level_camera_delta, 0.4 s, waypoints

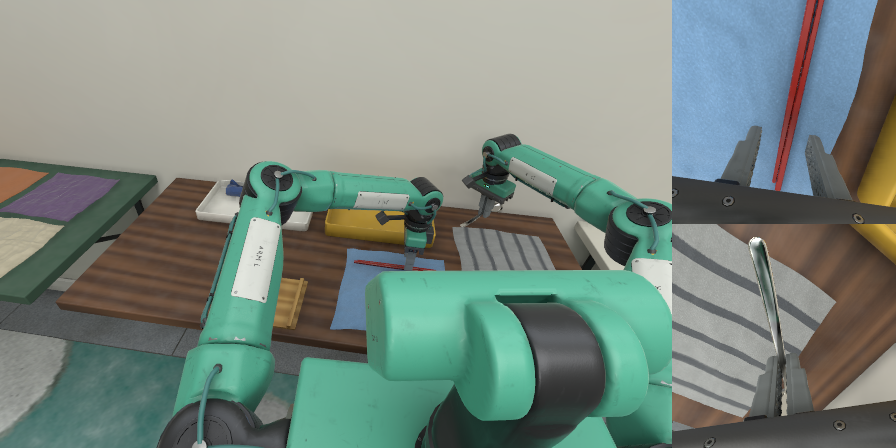R 460 595 831, 11 99 7, -57 0 82, 6. L 221 658 684, 0 100 0, 15 0 99, 42. Base. Camera 698, 2 62 78, 100 -4 0

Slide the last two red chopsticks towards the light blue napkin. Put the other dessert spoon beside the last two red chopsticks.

R428504446500529499500 L392478399499500495500 B500500500
